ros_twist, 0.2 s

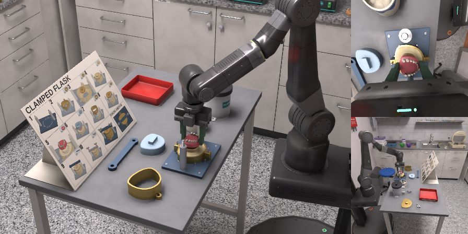R 431 184 78, 0 0 -100, -99 14 0, 51. Camera 140 1516 1063, 21 -81 -55, -97 -25 -1

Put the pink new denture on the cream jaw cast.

twist: {linear: {x: 0.000, y: 0.000, z: -0.005}, angular: {x: 0.01, y: 0.00, z: -0.02}}
gripper: {position: 0.041}
